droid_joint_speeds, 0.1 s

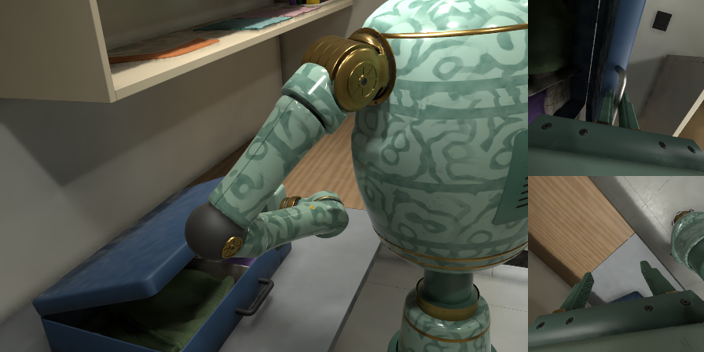R joints 82 70 -91 136 87 -88 5, 383 -263 323, 37 5 -93, -93 0 -37, 80. L joints 7 54 -76 129 -7 -141 71, 300 328 254, 82 56 -10, 7 6 100, 10. Torso joints 469. Base. Camera -588 752 748, 80 -46 -39, -53 -85 -9

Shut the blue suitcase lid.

[0.01, 0.01, 0.01, 0.01, 0.02, -0.01, 0.00, 0.27, -0.03, -0.11, -0.08, -0.14, 0.15, 0.02, 0.15, 0.94, -0.005, 0.000, 0.000, 0.00]
